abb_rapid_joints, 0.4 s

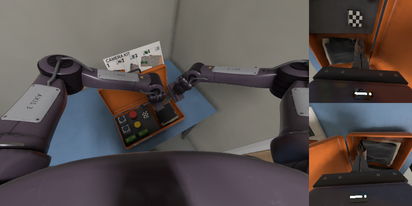R joints 84 40 -111 93 -44 -2 23, 529 -115 114, 18 31 -93, -85 -42 -31, 3. L joints 85 7 -112 89 -60 -25 104, 491 -37 114, 36 -6 -93, 86 41 30, 3. Torso joints 881. Base. Head -3 58. Camera 125 -5 727, 52 -2 -85, -5 -100 0
T_ROB_R: MoveAbsJ [84.3,40.0,-111.1,92.6,-44.4,-2.5,22.5], vmax, fine, tool0;
T_ROB_R: g_MoveTo 3.1;
T_ROB_L: MoveAbsJ [84.5,7.4,-111.8,89.0,-60.4,-25.5,103.7], vmax, fine, tool0;
T_ROB_L: g_MoveTo 2.9;
Set_torso [881.0];
Set_base [0.0,0.0,0.0];
Set_head [-2.8,58.4];

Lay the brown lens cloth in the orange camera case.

T_ROB_R: MoveAbsJ [82.3,46.0,-114.4,99.5,-36.3,-8.0,19.4], vmax, fine, tool0;
T_ROB_R: g_MoveTo 3.5;
T_ROB_L: MoveAbsJ [82.8,2.5,-115.1,90.1,-61.4,-32.2,110.0], vmax, fine, tool0;
T_ROB_L: g_MoveTo 3.4;
Set_torso [878.9];
Set_head [-2.8,58.3];
